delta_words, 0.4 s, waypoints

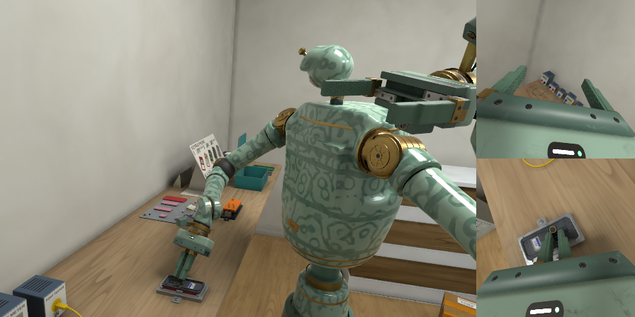R -134 565 827, -31 77 -56, -88 -1 48, 11. L 144 14 380, -94 7 -34, -34 -16 93, 110. Base. Camera 608, 2 24 97, 100 -6 0

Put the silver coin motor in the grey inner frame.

R down 3 away 1 close 2 L right 0 B500500500
